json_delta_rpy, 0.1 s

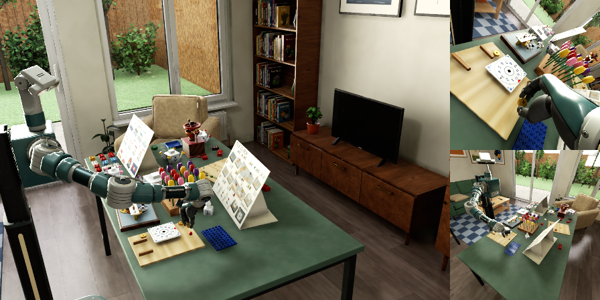R 551 -322 852, 0 0 -100, -21 98 0, 16, tips 15 32 124, 24 62 125, 6 62 125, -10 42 56, -22 42 51. Base. Camera 90 -1713 1787, 39 84 -38, 90 -43 -4

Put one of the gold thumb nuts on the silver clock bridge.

{"arm": {"position": {"x": -5.2, "y": 7.8, "z": 4.1}, "rotation": {"roll": 0.0, "pitch": -0.1, "yaw": 3.8}, "grip": 0.01}}
